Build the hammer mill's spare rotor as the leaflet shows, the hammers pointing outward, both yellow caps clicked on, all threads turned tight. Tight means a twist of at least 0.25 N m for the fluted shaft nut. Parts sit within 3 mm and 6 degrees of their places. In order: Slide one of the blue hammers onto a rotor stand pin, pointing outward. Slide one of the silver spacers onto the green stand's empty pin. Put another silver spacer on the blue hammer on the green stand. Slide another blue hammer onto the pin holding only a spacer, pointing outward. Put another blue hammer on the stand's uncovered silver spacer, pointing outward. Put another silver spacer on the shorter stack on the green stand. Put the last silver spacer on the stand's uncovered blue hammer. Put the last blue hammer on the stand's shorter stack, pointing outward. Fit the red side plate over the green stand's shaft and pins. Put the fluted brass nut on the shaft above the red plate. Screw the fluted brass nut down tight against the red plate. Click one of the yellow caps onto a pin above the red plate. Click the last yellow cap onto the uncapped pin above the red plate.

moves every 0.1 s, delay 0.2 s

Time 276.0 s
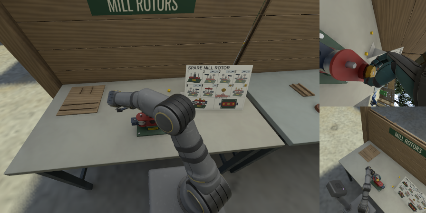C549 R489630355558577473542500591031t511517604i519560605m504560605e510562299 E494549

Rt510525492i498484495m500491497
Rt503508499i499495499m500497499
Rt500499500i500501500m500501500
Rt500499500i500501500m500501500
Rt501499500i500502500m500502500
Rt501498500i500502500m500502500
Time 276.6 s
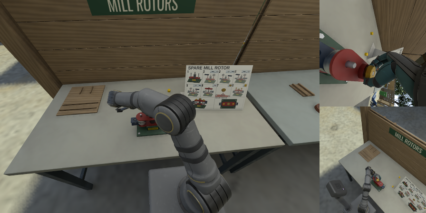C549 R489630356558577473542500591034t510515605i519562605m503561605e510562299 E494549

Rt501493499i500506500m500506500
R501500500t501490499i499512500m500511500
Rt501492500
Rt501496500i499505500m500505500
hold
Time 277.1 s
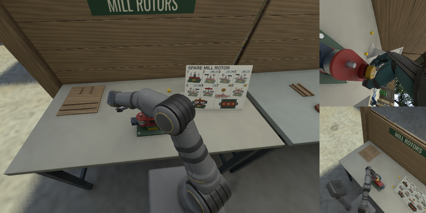C549 R489630355558577473542500591046t511509604i519569605m503568605e510562299 E494549

Ri500498500
R501499500
R500497499500502500500
R499496499
R499496499501502499500
hold
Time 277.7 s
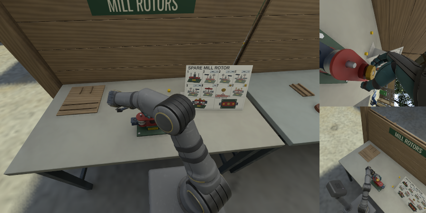C549 R488630355558577472543500590055t512505604i518573605m503573605e510562299 E494549

hold
hold
hold
hold
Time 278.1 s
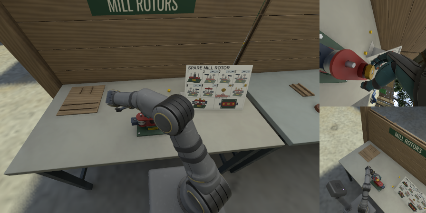C549 R488629355558576472544499590055t512505604i518573605m503573605e509562299 E494549

R501500501
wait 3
R501501500499497501500t500502500i500499500
R501502500499492501500t501507500i500496500m500498499
R501503499499484501500t500502500i500498500m500498500
R501503499499478500500m500499500
R501501498500474500500i500501500
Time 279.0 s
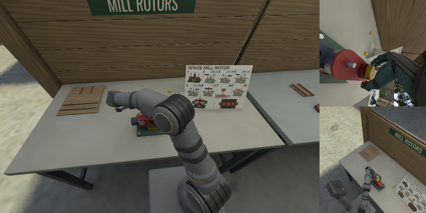C549 R488630355559577473542500591052t513507604i518572605m503572605e510562299 E494549

R501500498500472500500
R501500498500471500500
R501500497500472500500
R501500498500477500500
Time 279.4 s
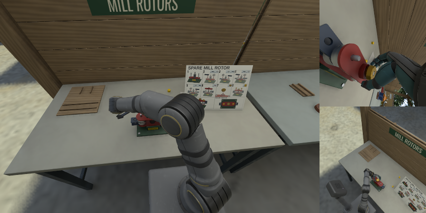C549 R488630355564576490515500599051t512508604i518571605m503571605e514556293 E494549

R502499498500483501500
hold
R501500500499495501500
hold
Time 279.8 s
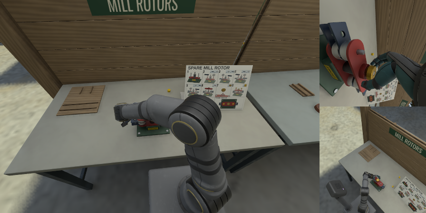C549 R488630355564576509486500599051t512508604i518571605m503571605e519551287 E494549

hold
R501499501
hold
hold
hold
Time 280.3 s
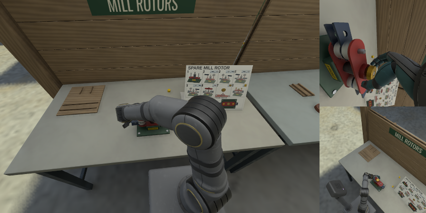C549 R488630355563577511481501598051t512508604i518571605m503571605e520551286 E494549

Rt500504500i500497500m500497500
Rt500506500i500495500m500495500
Ri500495500m500495500
Rt500505500i500495500m500495500
Rt500504500i500495500m500495500
Rt500504500i500495500m500495500
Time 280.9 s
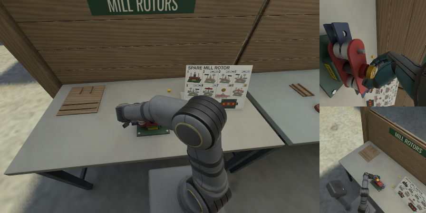C549 R488630355563577511481501598043t513512604i518567605m503567605e520551286 E494549

Rt500504500i499500500m500495500
Rt500499500i500499500m500499500
Rt501512498i500491499m500496499
Rt502525493i500482496m500492497
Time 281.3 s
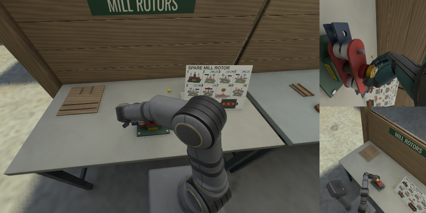C549 R488630355563577511481501598036t513515604i518564605m503563606e520551286 E494549

R501500500500501500500t504534488i499477493m500488496
R501500501501505500500
R501500501501508499500t504533488i499477493m501487496
R501500501500508499500
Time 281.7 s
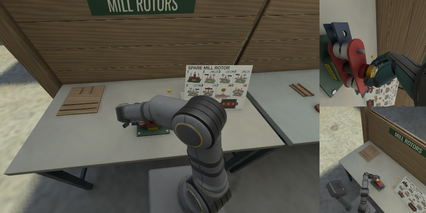C549 R488630355563577511482501598032t512517604i518562605m503562605e520551286 E494549

R501499501500505500500m501487496
Rt505534487
R501500500
hold
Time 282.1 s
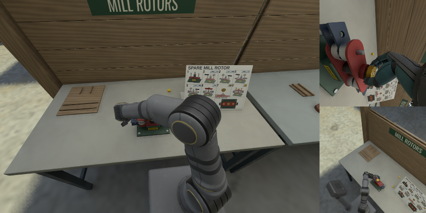C549 R488630355564576507489500599031t512517604i518561605m504561605e518552288 E494549

R501500500500501500500
R501500501500506500500
R501500501500511500500
R501500502499516500500
R501500502499517500500
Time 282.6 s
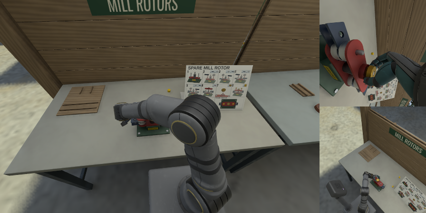C549 R488630355564577506491500600031t512517604i518561605m504561605e518552288 E494549

R501500502499517500500
R502500501500517499500
R502500501500518499500
R502500501499517499500t507534486
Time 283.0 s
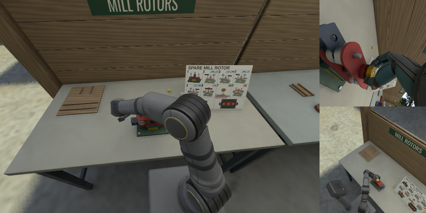C549 R488630355564577494509500600031t511517604i518560605m504561605e515555292 E494549

R502500501499514500500
R502500501499510500500
R502500500500508500500
R501500500500507500500
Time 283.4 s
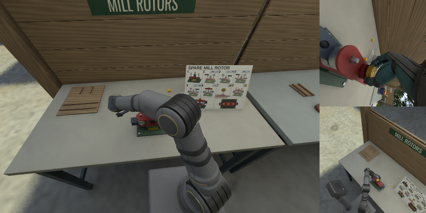C549 R488630355562576482527500596031t512517604i519560605m504561605e511559296 E494549

R502500500499507500500
R502500500499507500500
R501499500500499500500
hold
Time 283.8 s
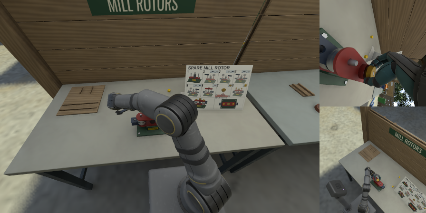C549 R488630355560577478535499594031t511517604i519560605m504562605e510560297 E494549

hold
hold
Rt508535486i498479493
R501499500499502500500
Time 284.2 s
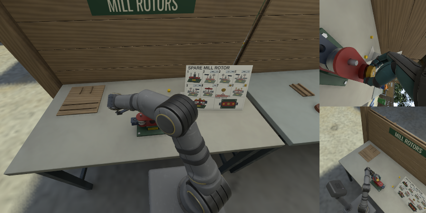C549 R488630355561577480533499594031t512517604i519560605m504561605e510560297 E494549

R501500500499505500500
R501500500499507500500
R501500500499506500500
R502500499499504500500
hold
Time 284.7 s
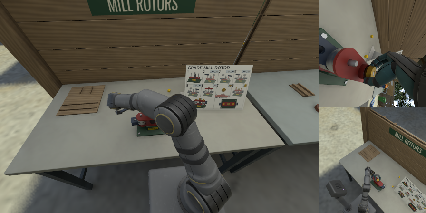C549 R488630355560577477536500593031t511517604i518560605m504562605e510561298 E494549

hold
R503500499499502500500
R503500499500506500500
R504500499500510499500
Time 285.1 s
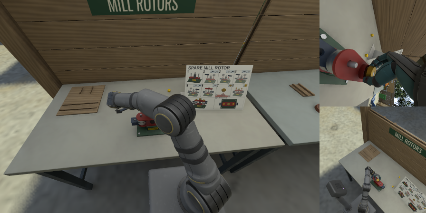C549 R488630355559577475539500592031t514517604i518560605m504562605e510561298 E494549

R504500498500510499500
R505500498
hold
hold
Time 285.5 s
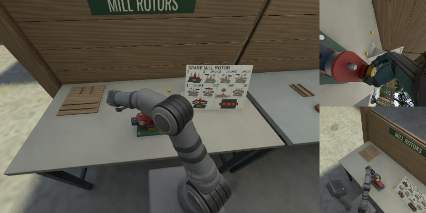C549 R488630355557576471545500589031t515518604i518560605m504562605e509563299 E494549

R502499499500500500500
hold
hold
Rt504534486m500486495
R501499500500500500500
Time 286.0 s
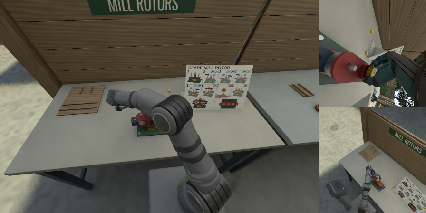C549 R488630356557577470546501589031t515518604i518560605m504562605e509563300 E494549

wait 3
R501499500500500500500
hold
Rt503534487i499480494
hold
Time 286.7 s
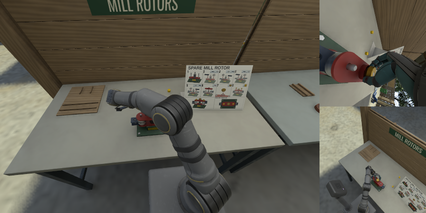C549 R488630356557577471545501589031t514518604i518560605m504562605e508563300 E494549

Rt502528491i499483496m500489497
Rt501511498i500494499m500496499
Rt501500500i500501500m500501500
Rt501499500
Rt500499500i500502500m500502500
Rt500498500i500502500m500502500
R501500500t500495500i500505500m500505500
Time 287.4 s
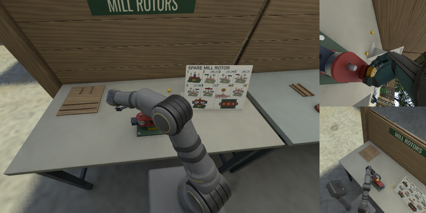C549 R488630356557577471545501589035t514515605i518562605m503564606e508563300 E494549

Rt499489500i500512500m500509500
Ri500512500m500509500
Rt499494500i500506500m500505500
Rt499499500i499500500
Ri500498500
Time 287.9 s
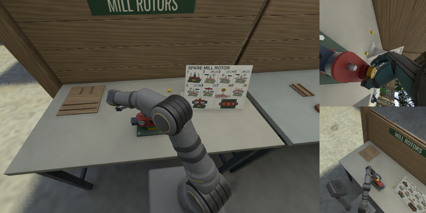C549 R488630356557577471545501589053t514507605i518573606m503572606e508563300 E494549

hold
R504499498500501500500
R507499496501503499500
R507499496
R505499498
hold
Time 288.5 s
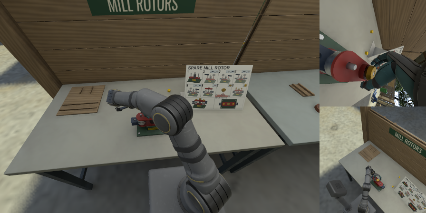C549 R488630355557577470546500589055t513506605i518573605m503574606e509563300 E494549

hold
hold
R501496500t500499500i500501500
R501491500
R503483503500499501500
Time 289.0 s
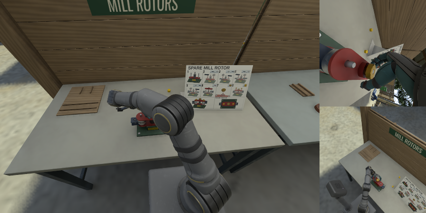C549 R489630355557576470547500588055t513506605i518573605m503574606e509562299 E494549

R507477508500497502500
R516476518501494504500
R526479529502490506500
R536491540503486508500
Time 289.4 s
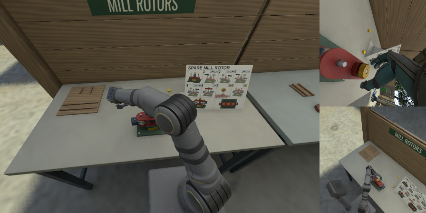C549 R490625356557577471546500589056t513505605i518574605m503574606e510561298 E494549

R543504548504484510500
R546519551504483511500
R547528551504482512500
R546538547503483511500
